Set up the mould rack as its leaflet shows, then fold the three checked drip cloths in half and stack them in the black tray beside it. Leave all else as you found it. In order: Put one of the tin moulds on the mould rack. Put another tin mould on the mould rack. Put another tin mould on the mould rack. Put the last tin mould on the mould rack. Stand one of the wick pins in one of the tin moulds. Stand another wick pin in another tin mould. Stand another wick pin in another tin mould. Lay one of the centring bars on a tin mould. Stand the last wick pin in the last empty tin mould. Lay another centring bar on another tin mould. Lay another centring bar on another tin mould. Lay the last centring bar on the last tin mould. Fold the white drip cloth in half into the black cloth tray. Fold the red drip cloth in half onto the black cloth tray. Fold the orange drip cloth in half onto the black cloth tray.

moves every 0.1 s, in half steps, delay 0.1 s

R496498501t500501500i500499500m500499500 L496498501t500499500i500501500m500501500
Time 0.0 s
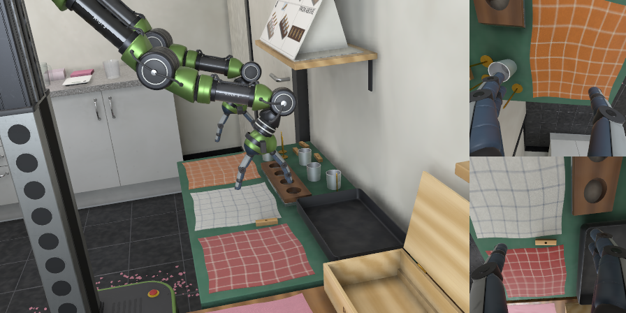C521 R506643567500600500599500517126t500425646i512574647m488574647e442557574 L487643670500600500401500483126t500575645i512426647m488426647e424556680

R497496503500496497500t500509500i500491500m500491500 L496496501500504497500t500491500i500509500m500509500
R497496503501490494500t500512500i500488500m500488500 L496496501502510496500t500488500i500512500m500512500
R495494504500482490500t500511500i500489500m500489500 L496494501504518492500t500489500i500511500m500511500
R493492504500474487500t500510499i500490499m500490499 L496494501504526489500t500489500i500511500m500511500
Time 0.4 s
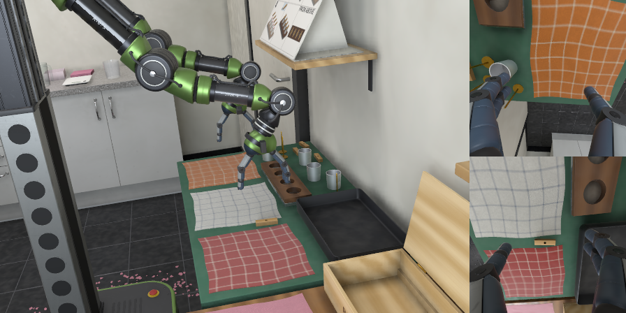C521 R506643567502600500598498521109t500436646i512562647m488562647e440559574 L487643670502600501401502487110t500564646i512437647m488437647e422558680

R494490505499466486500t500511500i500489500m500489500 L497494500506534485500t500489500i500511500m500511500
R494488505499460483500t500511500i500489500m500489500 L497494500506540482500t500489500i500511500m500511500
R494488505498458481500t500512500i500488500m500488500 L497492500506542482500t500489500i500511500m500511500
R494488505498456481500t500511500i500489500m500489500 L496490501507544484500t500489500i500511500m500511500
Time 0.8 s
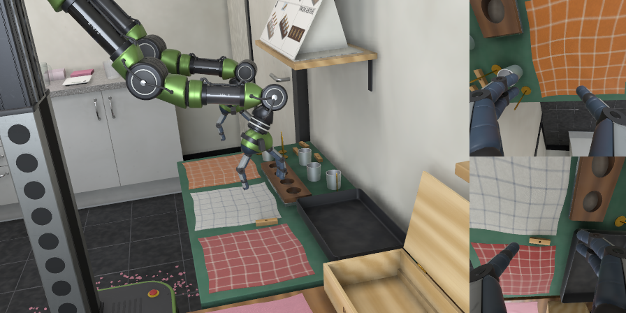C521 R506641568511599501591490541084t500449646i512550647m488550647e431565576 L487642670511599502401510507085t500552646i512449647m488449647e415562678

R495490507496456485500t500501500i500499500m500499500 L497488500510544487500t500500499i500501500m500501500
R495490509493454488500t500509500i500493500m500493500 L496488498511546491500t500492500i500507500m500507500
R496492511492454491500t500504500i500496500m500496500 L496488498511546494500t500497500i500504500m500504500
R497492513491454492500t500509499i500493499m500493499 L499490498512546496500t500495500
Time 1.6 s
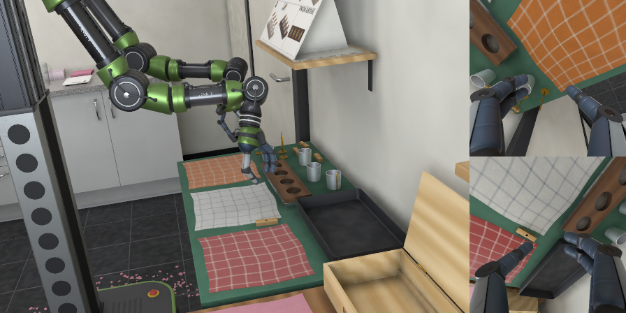C521 R506639571521598502558486580057t500462645i512537646m488537646e418572579 L488639669520598505418514556050t500533645i512465646m488465646e407567675

R497492513488454495500t500496500i500504500m500504500 L499492498513546497500
R497492513489454493500t500499500 L499492498513546497500i500495500m500495500
R497492513489452493500 L499492498512546498500
R499492511489452493500 L500492497512548498500
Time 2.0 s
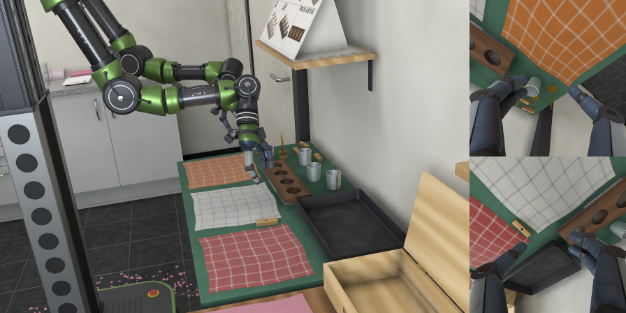C521 R506638573523597501535490593065t500458645i512540646m488540646e413574580 L488638669523597506436510576065t500541645i512460646m488460646e404569674

R497492513488452495500 L499492498513548500500
R499490514488454495500 L500492500514546499500
R497492513488454495500 L500492500513546497500
R499492511489454493500 L499492498513546497500
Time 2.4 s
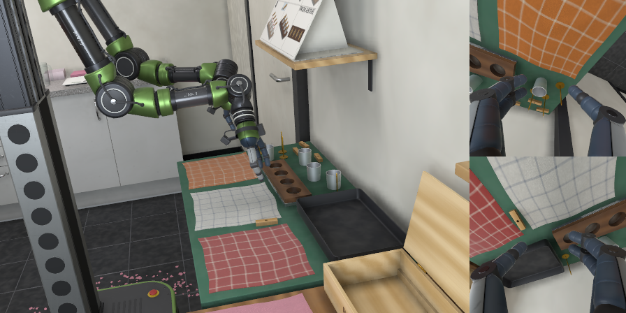C521 R506637575526597502509496600065t500458646i512541646m488541646e407575580 L488637669525597507458504591065t500542645i512460646m488460646e400571674

R497492513489454493500 L500492497512546498500
R497490513489454493500 L500492497512546498500
R497492513489454493500 L502492499512546498500
R500492513489454493500 L500492500513546497500
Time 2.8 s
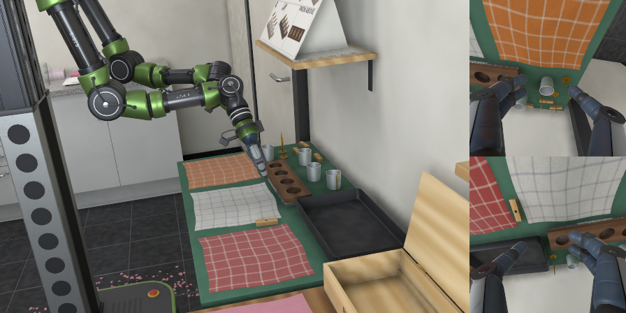C521 R506635576528596503483502599065t500458646i512541646m488541646e401577580 L489636668527596507482498598065t500542645i512460646m488459646e395573675

R499494511491454495500 L499492498513546497500
R499492511491458495500 L499492498512544498500
R498492510491462495500 L499494498509538498500
R496492508492470496500 L500494500507530499500
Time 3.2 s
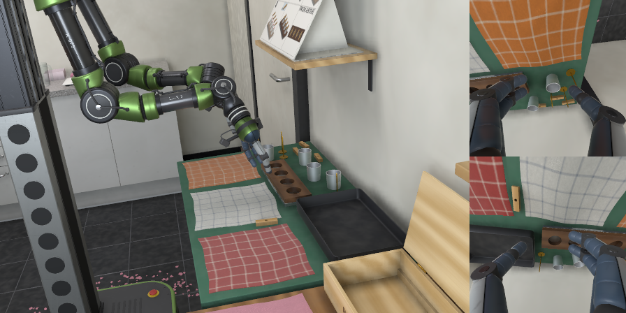C521 R506635578530595505460508591065t500458646i512541646m488541646e397578579 L489635668529595506507492599065t500542645i512460646m488459646e390574676

R498494507495478497500 L498496501506520498500
hold
R498498501
hold
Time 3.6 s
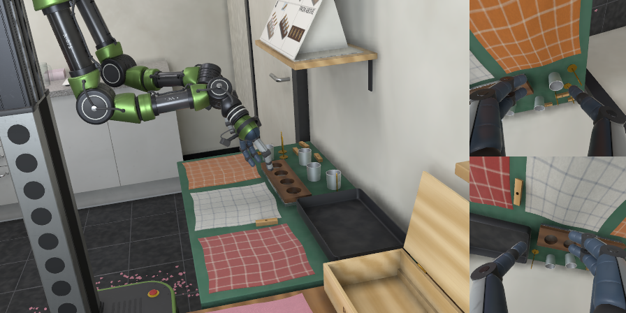C521 R506634579530595505452511587065t500458646i512541646m488541646e395578579 L489634668530595506515489598065t500542645i512459646m488459646e388575676

hold
hold
hold
hold
R496498501 L496498501
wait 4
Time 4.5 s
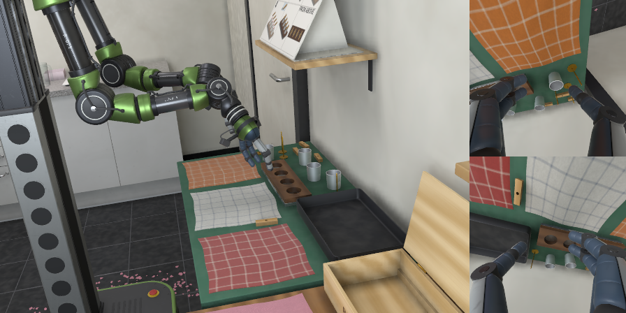C521 R506634579531595505452511587065t500458646i512541646m488541646e394578579 L489634668531595506515489598065t500542645i512459646m488459646e388575676

R497498503 L497498503
R497498505 L495498504 B501498500
R494498508 L494498508 B501497500
R492498509 L492500509 B502495500
R490498510 L490500510 B502495500
R489498514 L489498514 B503493500
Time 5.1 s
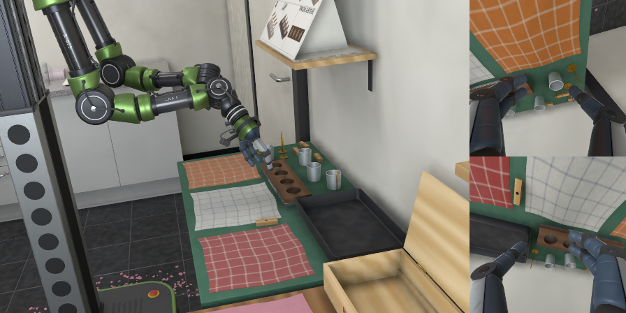C521 R506634579531595505452511587065t500458646i512541646m488541646e395578577 L489634668531595506515489598065t500542645i512460646m488459646e388576675

R487498516 L488498517 B503492500
R485498520 L485498520 B504491500
R484500521 L484500521 B504491500
R482500525 L483500524 B505490500
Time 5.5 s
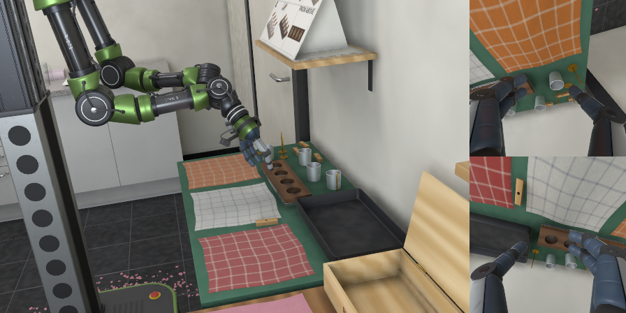C521 R506634578531595505452511587065t500458646i512541646m488541646e395579574 L489634667531595506515489598065t500542645i512460646m488459646e387576674

R482498528 L482498528 B505488500
R480498529 L480498529 B505487500
R480498529 L478498531 B505487500
R477500529 L477498529 B506486500
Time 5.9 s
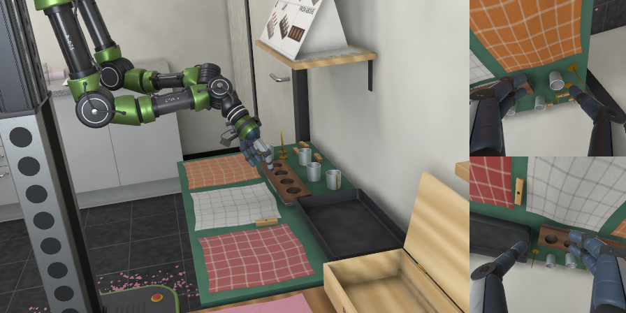C521 R506634578531595505452511587065t500458646i512541646m488541646e397579570 L489634667530595505515489598065t500542645i512460646m488459646e387577671

R475498533 L477498532 B506486500
R475500536 L475500536 B506485500
R475498536 L475500536 B506485500
R474498537 L474500537 B507484500
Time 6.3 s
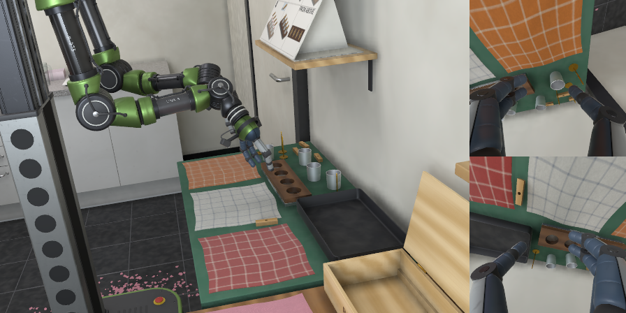C521 R506634578531595505452511587065t500458646i512541646m488541646e398579564 L489634667531595505515489598065t500542645i512460646m488459646e386578667

R474498537 L474498537 B507484500
R474500537 L474498537 B507484500
R474500537 L474498537 B506484500
R474498537 L475498539 B506483500
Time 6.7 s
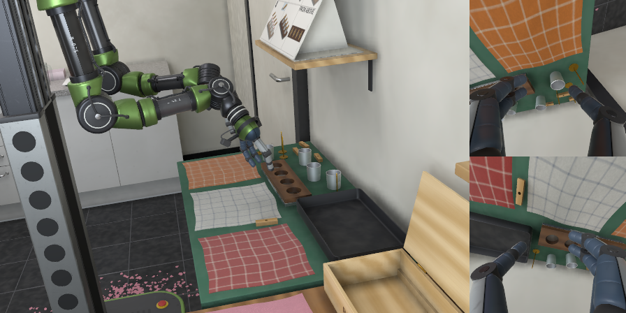C521 R506634578531595505452511587065t500458646i512541646m488541646e400579558 L489634667531595505515489598065t500542645i512460646m488459646e385579663

R474498537 L472500538 B507483500
R474498537 L474498537 B507484500
R476500537 L474500537 B506485500
R476500537 L476500537 B506485500
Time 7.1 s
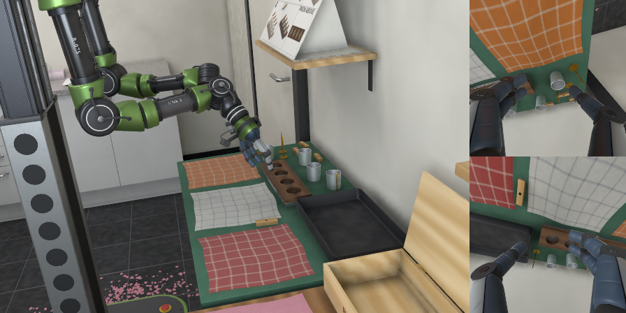C521 R506634577531595505452511587065t500458646i512541646m488541646e403579552 L489634666531595505515489598065t500542645i512460646m488459646e384579658

R475498536 L474500537 B506485500
R474498534 L475498533 B506485500
R477498532 L477498532 B506486500
R478498531 L477498529 B506487500
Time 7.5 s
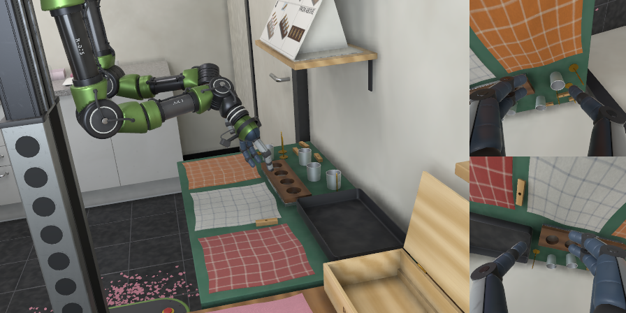C521 R506634578531595505452511587065t500458646i512541646m488541646e406579546 L489634666531595505516490598065t500542645i512459646m488459646e383579653

R480500529 L480500529 B505488500
R480498529 L482500528 B504489500
R482498525 L480498526 B504490500
R482498522 L481498524 B504491500
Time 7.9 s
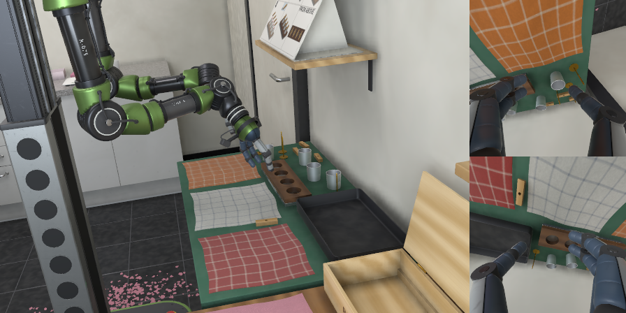C521 R506634578531595505452511587065t500458646i512541646m488541646e408579542 L489634667530595505515489598065t500542645i512460646m488459646e383579648

R485498520 L484498521 B504491500
R487500519 L488500517 B503492500
R489500514 L489500514 B503493500
R489500512 L489498512 B502495500
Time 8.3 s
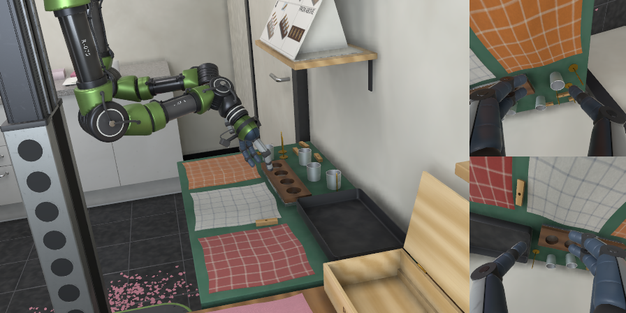C521 R506634578531595505452511587065t500458646i512541646m488541646e410579539 L489634667531595505516489598065t500542645i512460646m488459646e383579645

R490498510 L490498510 B502496500
R492498509 L494498508
B501499500
hold
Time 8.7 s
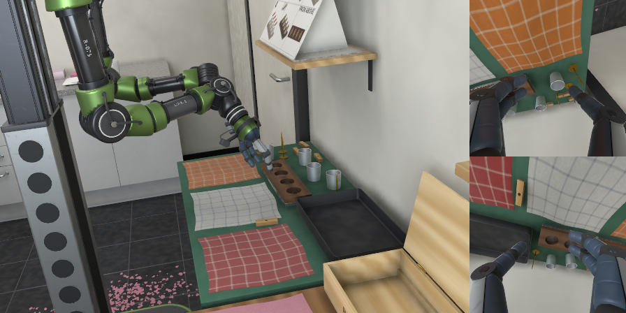C521 R506634578531595505452511587065t500458646i512541646m488541646e411579538 L489634667531595506515489598065t500542645i512460646m488459646e383579644

hold
hold
L497498500
hold
hold
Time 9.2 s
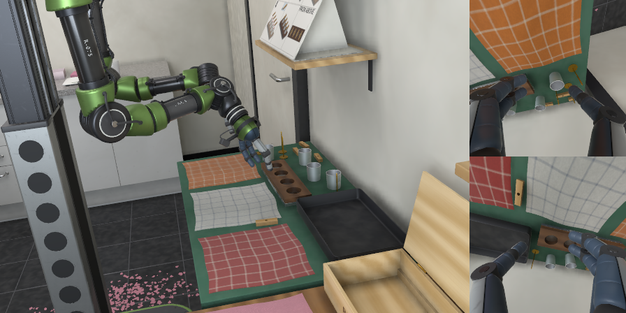C521 R506634578531595505452511587065t500458646i512541646m488541646e411579538 L489634667531595506515489598065t500542645i512460646m488459646e383579644

L499498498
hold
Re500508500 Le503508500
hold
Re500520500 Le500520500
R497496500e500524500 Le500524500
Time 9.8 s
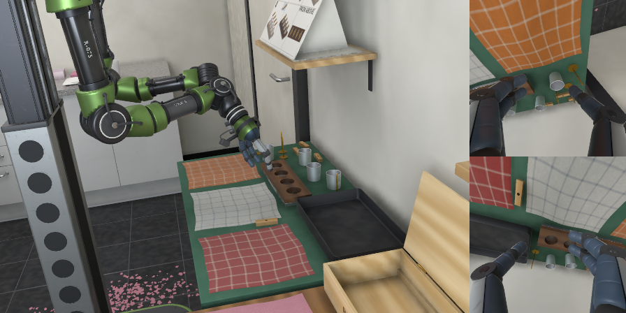C521 R506634578531595505452511587065t500458646i512541646m488541646e411580538 L489634667531595506515489598065t500542645i512460646m488459646e383580644

Re501530502 L497498500e500530500
Re501532502 Le503534500
Re501536502 Le503536500
Re503540503 Le503542500
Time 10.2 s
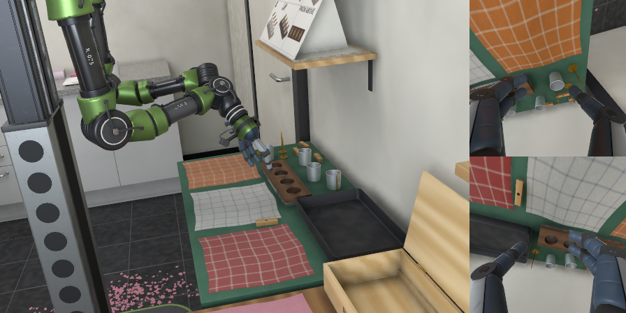C521 R505634578531595505452511587065t500458646i512541646m488541646e411585538 L489634667531595506515489598065t500542645i512459646m488459646e383585644

Re504544502 Le506546501
R499498498e505548503 Le506550501
Re507552505 Le508552501
Re508554506 Le510554500
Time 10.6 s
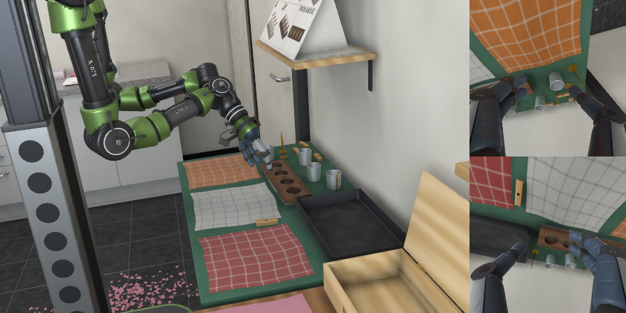C521 R505634578531595505452511587065t500458646i512541646m488541646e412593539 L489634667531595506515489598065t500542645i512459646m488459646e383593644

Re508554506 Le511556501
Re511554507 Le513556500
Re512554508 Le514556501
Re513554510 Le516556500
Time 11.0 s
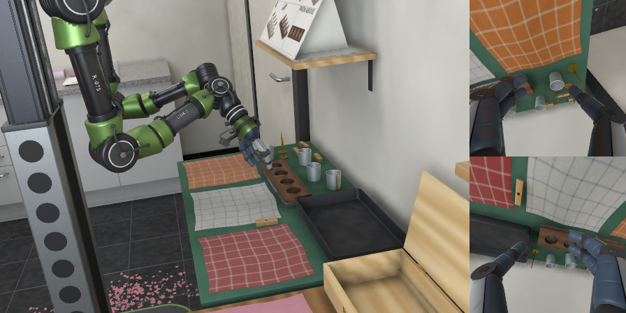C521 R506634578531595505452511587065t500458646i512541646m488541646e413602540 L489634667531595505515489598065t500542645i512459646m488459646e385602644

Re513554510 Le518556500
Re514554511 Le520556499
Re516554513 Le521556501
Re519554513 Le523556499
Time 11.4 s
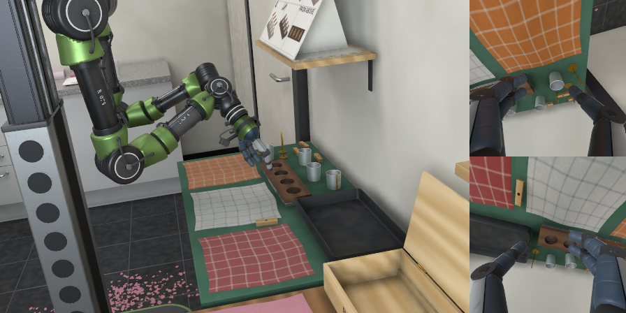C521 R506634578531595505452511587065t500458646i512541646m488541646e415610541 L489634667531595505515489598065t500542645i512459646m488459646e387611644

Re519554513 Le524556501
Re520554515 Le527556501
Re521554516 Le528556500
Re522554518 Le530556502
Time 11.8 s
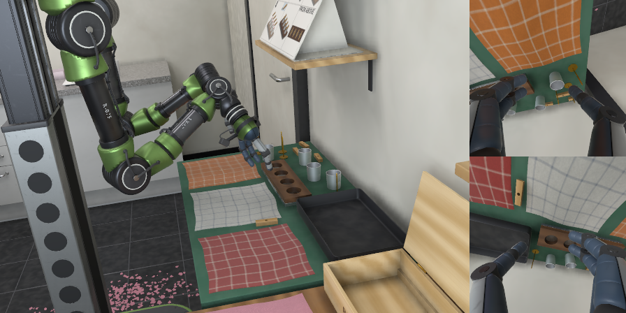C521 R506634578531595505452511587065t500458646i512541646m488541646e418619543 L489634667531595505515489598065t500542645i512459646m488459646e391620644

Re522552518 Le533556502
Re525552518 Le534554501
Re525550518 Le534554501
Re522544518 Le533546502
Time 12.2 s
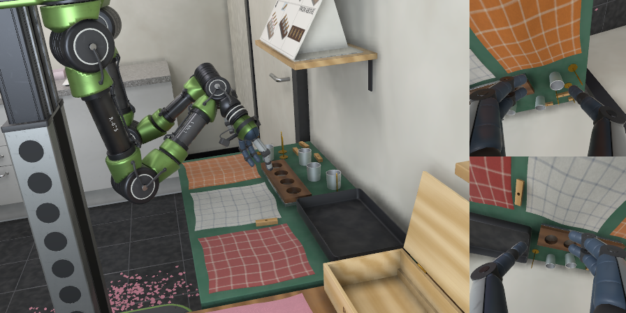C521 R505634578531595505452511587065t500458646i512541646m488541646e421627546 L489634667531595505515489598065t500542645i512459646m488459646e396629644

Re521536516 Le528540500
Re517530512 Le524532501
Re514524511 Le521526501
R499502498e512520508 L499500498e517522502
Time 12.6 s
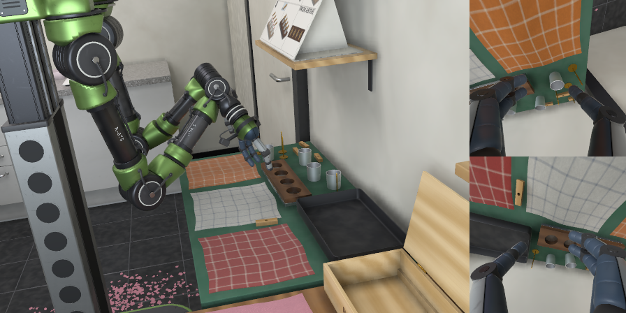C521 R506634578531595505452511587065t500458646i512541646m488541646e424633548 L489634667531595505515489598065t500542645i512459646m488459646e400635645

Re509516508 Le514516501
R499502498
hold
hold
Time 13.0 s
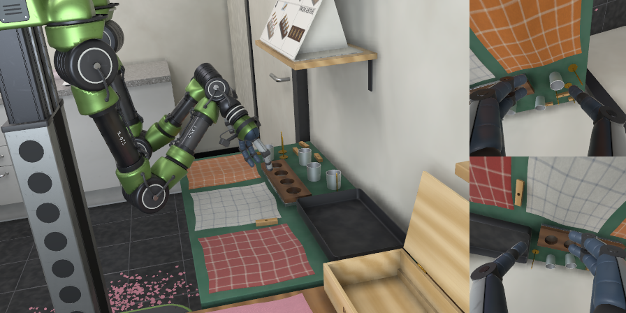C521 R506634578531595505452511587065t500458646i512541646m488541646e425635549 L489634667531595505515489598065t500542645i512459646m488459646e402637645

R500500503 L500500500
R509502511498496501500 L507504502500502503500
R522504524498492504500 L518506506499504506500
R539510541496488508500 L529510510500508510500
R553512555496484511500 L539512512501512514500
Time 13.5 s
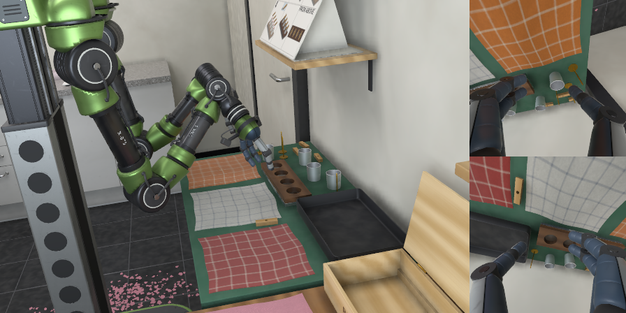C521 R508634580529595505449511586065t500458646i512541646m488541646e428634551 L490634668529596505517490598065t500542645i512459646m488459646e405636645

R564516566495482512500 L548516515500514518500
R569516572493478514500 L557518516499516521500
R573516577493478514500 L561522517499516521500
R575516579494476515500 L562526519499516521500
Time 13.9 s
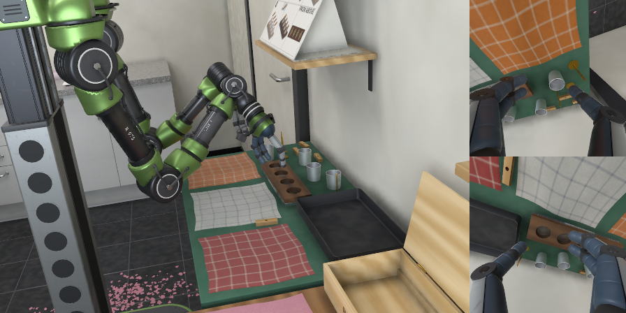C521 R518637591522598504440510580065t500458646i512541646m488541646e438629559 L498637670519598503525492596065t500542645i512459646m488459646e415634646

R575516579494476515500 L558530520499514521500
R576518577494476515500 L554536518498514520500
R575520576495478512500 L545542517498510517500
R573524577495478512500 L537546516499508514500
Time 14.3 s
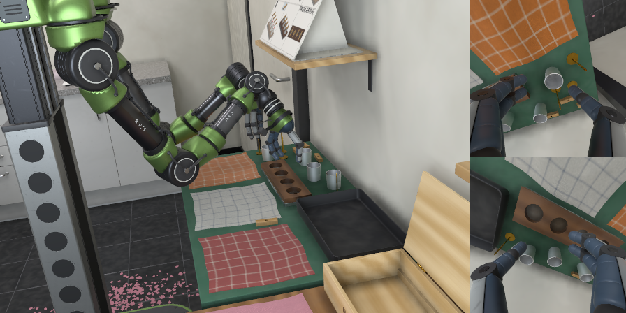C521 R530640604512599503430507571065t500458646i512541646m488541646e450621568 L508643673507600501534497594065t500542645i512459646m488459646e424631648

R571528574495480512500 L527546511499506511500
R568534571497482513500 L520544509
R563540565499484511500 L512540505
R556546555499486508500 L507538502500502503500
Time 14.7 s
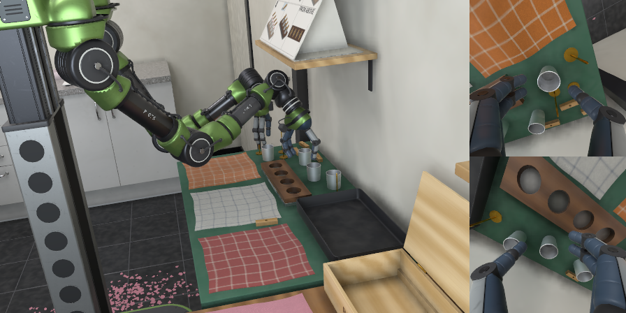C521 R542645616504600500422503562065t500458646i512541646m488541646e460610576 L512650675501600500537500593065t500542645i512459646m488459646e427629649

R540548540499490506500 L502534499
R527548527501494504500 L499532498
R514546514501496502500 L499528498
R507542505 L499524498
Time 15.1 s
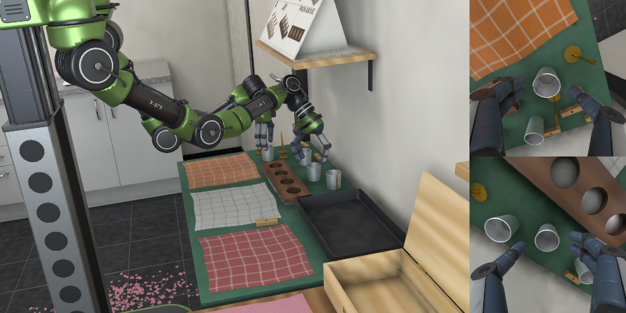C521 R548653623500600500419500558065t500458646i512541646m488541646e466603580 L513656676500600500538500593065t500542645i512459646m488459646e426630649

R502536499 L499518498
R499528498 L499514498
R499516498 L499508498
hold
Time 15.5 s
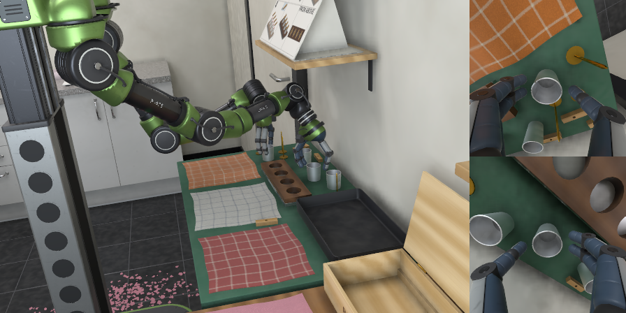C521 R549659623500600500418500557065t500458646i512541646m488541646e466602580 L513659676500600500538500593065t500542645i512459646m488459646e425630649

hold
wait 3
R499498496
L499498496
hold
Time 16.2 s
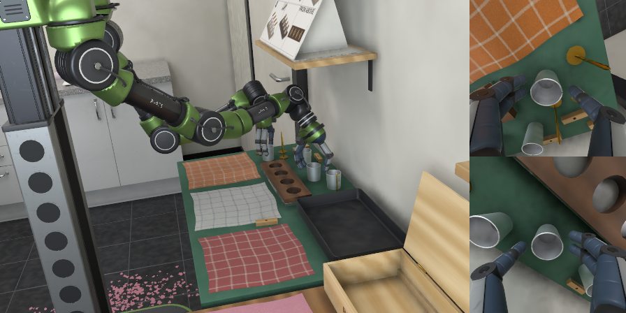C521 R549660623500600500418500557065t500458646i512541646m488541646e466602580 L513660676500600500538500593065t500542645i512459646m488459646e425630649

hold
R497498497
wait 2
Rt500504500i500496500m500496500 Lt500495500i500504500m500504500
Rt500505500i500495500m500495500 Li500505500m500505500
Rt500505500 Li500505500m500505500
